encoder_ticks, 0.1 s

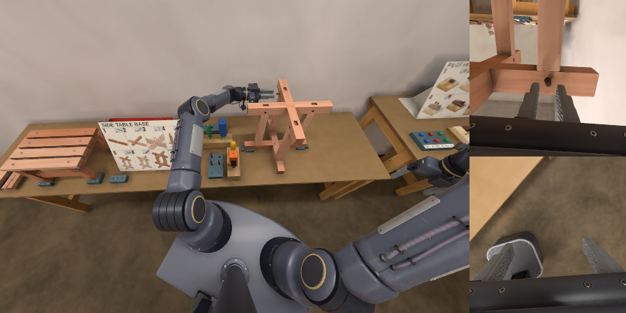R joints 4 36 -40 73 7 66 -26, 483 -485 311, 0 0 -100, -21 -98 0, 98. L joints 20 76 19 37 58 66 63, 753 127 321, 42 -91 -1, 91 42 4, 24. Torso joints 579. Base. Camera 36 26 857, 47 20 -86, 40 -92 0
2094,2453,1588,2882,2129,2795,1750,98,2274,2917,2266,2473,2712,2802,2760,24,579,0,0,2048

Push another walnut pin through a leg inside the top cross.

2094,2454,1588,2881,2129,2795,1750,98,2287,2903,2245,2448,2668,2864,2723,24,579,0,0,2048
